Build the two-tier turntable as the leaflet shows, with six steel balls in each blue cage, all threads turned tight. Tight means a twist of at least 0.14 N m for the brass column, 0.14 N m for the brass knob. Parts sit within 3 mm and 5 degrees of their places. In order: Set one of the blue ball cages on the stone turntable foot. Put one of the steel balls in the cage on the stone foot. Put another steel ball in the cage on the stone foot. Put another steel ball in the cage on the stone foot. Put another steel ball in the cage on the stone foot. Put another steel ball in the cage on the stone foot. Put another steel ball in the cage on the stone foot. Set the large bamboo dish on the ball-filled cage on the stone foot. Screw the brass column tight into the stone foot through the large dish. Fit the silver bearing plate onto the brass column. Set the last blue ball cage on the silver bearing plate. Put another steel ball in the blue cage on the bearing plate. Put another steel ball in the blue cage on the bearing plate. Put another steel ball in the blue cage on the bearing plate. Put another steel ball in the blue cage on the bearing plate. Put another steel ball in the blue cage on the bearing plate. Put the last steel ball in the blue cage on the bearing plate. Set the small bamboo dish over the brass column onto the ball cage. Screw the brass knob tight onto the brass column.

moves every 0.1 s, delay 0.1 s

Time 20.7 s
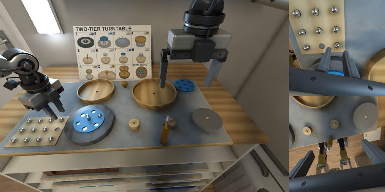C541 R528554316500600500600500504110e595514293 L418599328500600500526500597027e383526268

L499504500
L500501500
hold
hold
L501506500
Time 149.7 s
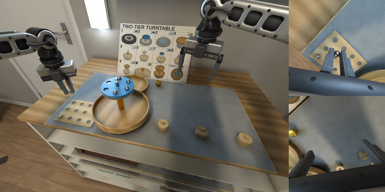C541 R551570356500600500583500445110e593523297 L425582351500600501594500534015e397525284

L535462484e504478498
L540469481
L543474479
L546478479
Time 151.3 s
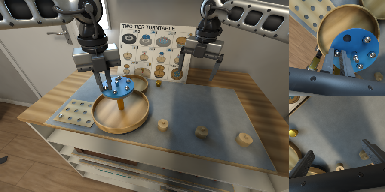C541 R551570356500600500583500445110e593523297 L470567330500600500594500534027e410512290

hold
hold
L500499500
L500494500
L498487500
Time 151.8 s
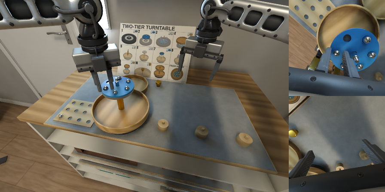C541 R551570356500600500583500445110e593523297 L470566330500600500594500534027e410511289

L489483501
L477485502
L464499502
L456515503
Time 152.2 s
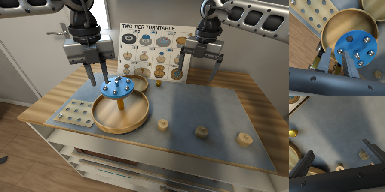C541 R551570356500600500583500445110e593523297 L461561330500600500594500534027e404511286

L453524503e471513482
L453526503
L454525503
L454525503
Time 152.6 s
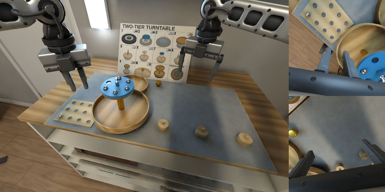C541 R551570356500600500583500445110e593523297 L444570332500600500594500534027e393517278

L454525503
L454525503
L456528502
L461532502
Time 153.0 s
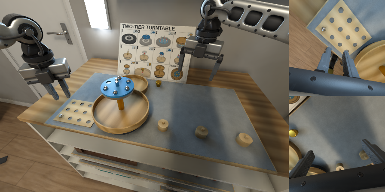C541 R551570356500600500583500445110e593523297 L424581333500600500594500534027e385525271

L474537502e494511494
L487538501
L496530500
L499519500
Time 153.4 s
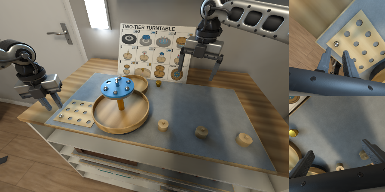C541 R551570356500600500583500445110e593523297 L414598333500600500594500534027e383530269

L500508500
hold
L500500500
hold
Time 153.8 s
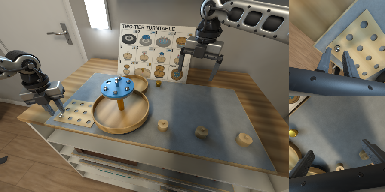C541 R551570356500600500583500445110e593523297 L414600333500600500594500534027e383530270

L501501500
L501506501
L501511501
L500514500
L500513500
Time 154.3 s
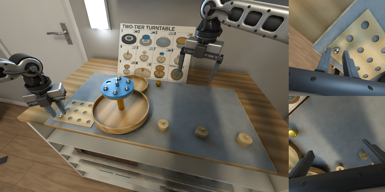C541 R551570356500600500583500445110e593523297 L415605334500600500594500534027e384532270

L500508500
hold
hold
L501500500500500500484
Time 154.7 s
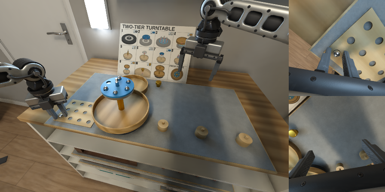C541 R551570356500600500583500445110e593523297 L415606334500600500594500534027e384533271

hold
L500500500
hold
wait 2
L500493500
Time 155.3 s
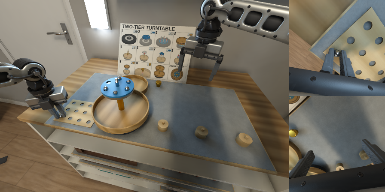C541 R551570356500600500583500445110e593523297 L415606334500600500594500534015e384533271

L500485500
L503472500
L506461501
L513453502
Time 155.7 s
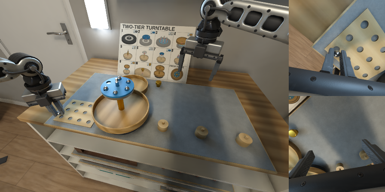C541 R551570356500600500583500445110e593523297 L415598334500600500594500534015e384529270

L521452503e508478506
L530456503
L537461504
L543468505
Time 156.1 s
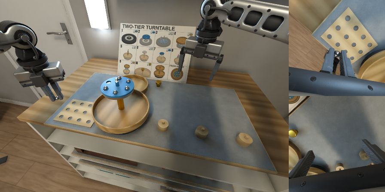C541 R551570356500600500583500445110e593523297 L428576335500600500594500534015e389520274

L546474506
L549479506
L551481506
L552483506e534486522
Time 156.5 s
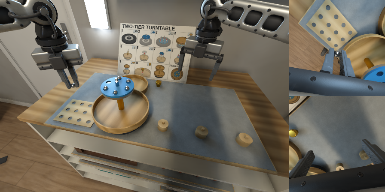C541 R551570356500600500583500445110e593523297 L446567337500600500594500534015e400515284

L551486506e535487520
L546494506e533493518
L538502504e527498514
L522509503
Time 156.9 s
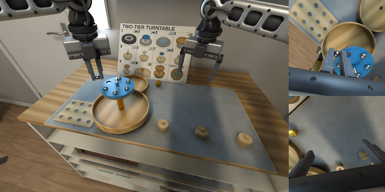C541 R551570356500600500583500445110e593523297 L468563340500600500594500534015e414511292

L508512501
L500509500
L499504500
hold
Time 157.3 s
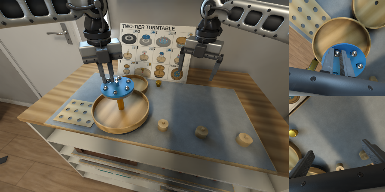C541 R551570356500600500583500445110e593523297 L470566340500600500594500534015e415513293

L500500500
L500500500500500500512
hold
hold
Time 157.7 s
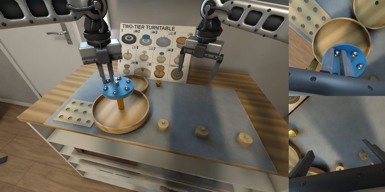C541 R551570356500600500583500445110e593523297 L470567340500600500594500534027e415513293

hold
hold
hold
L500493500
L497486499
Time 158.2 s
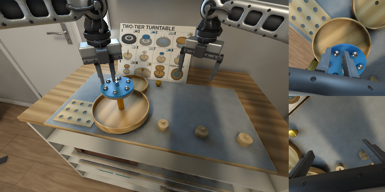C541 R551570356500600500583500445110e593523297 L470567340500600500594500534027e415512293

L483485495
L466489490
L454496486
L450503485
